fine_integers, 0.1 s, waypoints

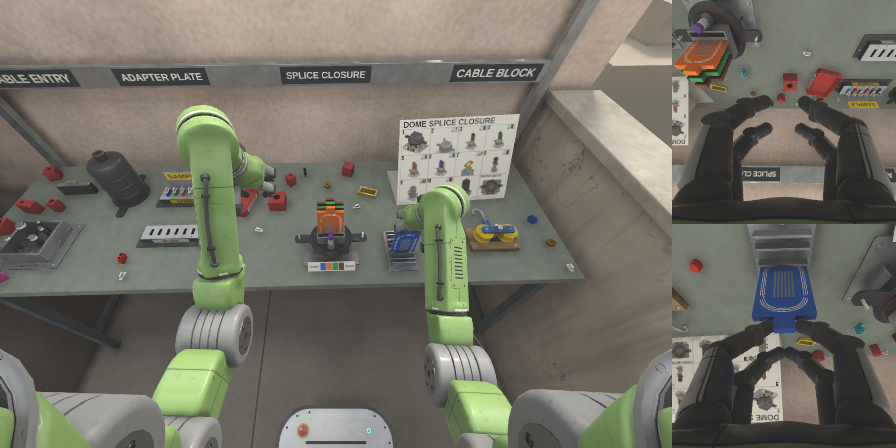R 612 -215 955, 50 1 -87, -3 100 0, 21, tips 18 -18 147, 18 20 146, -18 6 147, -18 -6 147. L 584 188 1132, 50 0 -87, 0 100 0, 29, tips 18 23 147, 18 -22 146, -18 -22 146, -18 22 146. Base. Head 0 52. Camera 109 0 1600, 61 0 -79, 0 -100 0
61223,-21487,95547,-376,26174,94,2114,1829,-1758,14681,1842,1956,14606,-1842,645,14661,-1842,-638,14667,58366,18836,113228,-18,26202,49,2880,1842,2262,14675,1842,-2218,14641,-1842,-2179,14648,-1842,2168,14646,0,0,0,-5,9086

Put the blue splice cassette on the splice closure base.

61236,-21496,96067,-219,26158,-2,310,1829,485,13521,1842,-1174,13032,-1842,-2461,12609,-1842,2467,12615,58374,18813,113228,-19,26202,45,2875,1842,2258,14662,1842,-2269,14708,-1842,-2210,14657,-1842,2199,14655,-1,-46,0,128,9081
